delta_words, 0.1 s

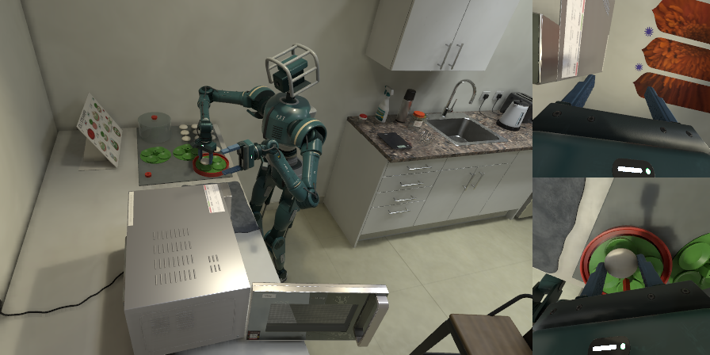R -217 1076 1586, 1 100 1, -89 0 46, 54. L -77 748 1101, -83 9 -55, -9 -100 -3, 88. Base. Camera 2056, 7 59 81, 99 -11 0

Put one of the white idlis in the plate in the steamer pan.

R down 1 away 1 tipaway 0 close 5 L right 0 B500500500
